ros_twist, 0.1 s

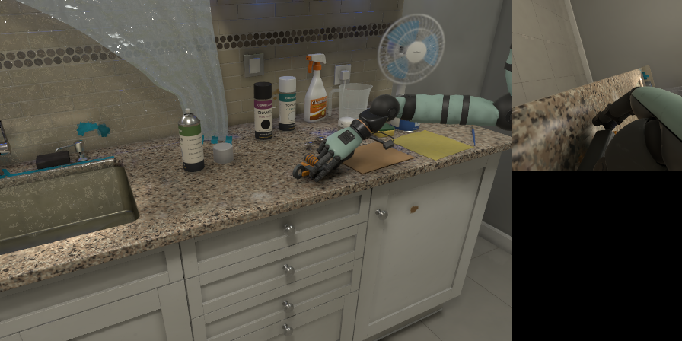R -29 454 930, 22 48 -85, -84 54 8, 91, tips 15 -7 124, 25 97 127, 5 101 125, -11 40 66, -27 37 60. Base. Camera -1006 471 1405, 88 17 -44, 18 -98 -3

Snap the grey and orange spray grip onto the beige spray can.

twist: {linear: {x: 0.000, y: 0.000, z: 0.000}, angular: {x: 0.00, y: 0.00, z: 0.00}}
gripper: {position: 0.088}
thumb: {thumb_x: -0.001, thumb_y: 0.037, thumb_z: 0.002}
index: {index_x: -0.001, index_y: -0.042, index_z: 0.003}
middle: {middle_x: 0.000, middle_y: -0.038, middle_z: 0.000}
ring: {ring_x: 0.000, ring_y: 0.000, ring_z: 0.000}
little: {little_x: 0.000, little_y: 0.000, little_z: 0.000}
cmd_vel: {linear: {x: 0.000, y: 0.000}, angular: {z: 0.00}}
